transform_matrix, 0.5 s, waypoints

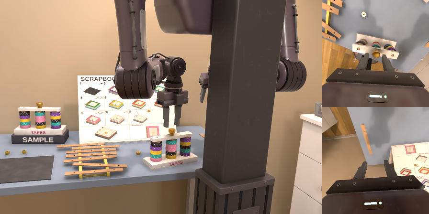R 416 -255 208, 42 -7 -91, 17 99 0, 51. L 294 -23 155, 0 0 -100, 21 -98 0, 40. Base. Camera -691 471 472, 89 -40 -23, -41 -91 4
right matrix: -0.893 0.172 0.417 0.416 0.155 0.985 -0.073 -0.255 -0.423 0.000 -0.906 0.208; gripper: 0.051
left matrix: 0.977 0.214 -0.001 0.294 0.214 -0.977 -0.002 -0.023 -0.001 0.002 -1.000 0.155; gripper: 0.040
base: 0.000 0.000 0.000

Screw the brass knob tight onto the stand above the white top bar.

right matrix: -0.893 0.172 0.417 0.416 0.155 0.985 -0.073 -0.255 -0.423 -0.001 -0.906 0.208
left matrix: 0.976 0.217 0.000 0.249 0.217 -0.976 0.000 0.052 0.000 0.000 -1.000 0.200; gripper: 0.060
